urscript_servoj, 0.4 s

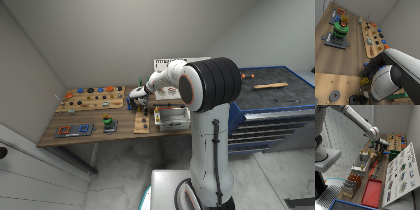R joints -18 23 108 42 40 -98, 579 290 47, -1 0 -100, 42 91 0, 30, tips 22 41 176, 34 92 178, 9 92 178, -14 57 94, -30 56 85. Torso joints 496. Base. Camera 20 158 710, 66 0 -75, 1 -100 0
servoj([-0.3175, 0.3955, 1.8877, 0.7411, 0.6900, -1.7137])
rq_move(199)
set_thumb([0.022, 0.041, 0.176])
set_index([0.034, 0.092, 0.178])
set_middle([0.009, 0.092, 0.178])
set_ring([-0.014, 0.057, 0.094])
set_little([-0.030, 0.056, 0.085])
set_torso([0.496])
set_base([0.000, 0.000, 0.0000])

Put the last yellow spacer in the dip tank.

servoj([-0.3180, 0.3985, 1.8908, 0.7510, 0.6846, -1.7219])
rq_move(225)
set_thumb([0.022, 0.047, 0.176])
set_index([0.034, 0.082, 0.178])
set_middle([0.009, 0.083, 0.178])
set_ring([-0.014, 0.056, 0.093])
